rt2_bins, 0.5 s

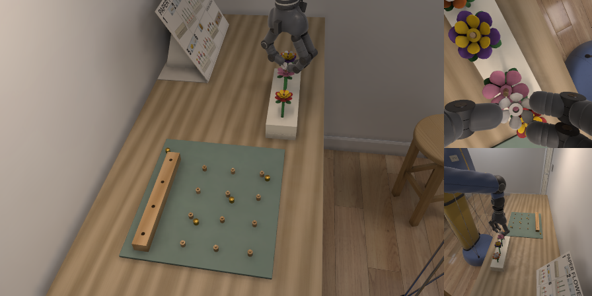R 647 -338 196, -7 -1 -100, -94 33 7, 22, tips 0 -26 159, 15 19 161, -15 19 160. Base. Camera 427 575 817, 31 -63 -71, -92 -39 -6

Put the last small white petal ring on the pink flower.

0 132 120 126 126 128 128 242 128 128 128 128 128 128 128 128 128 128 128 128
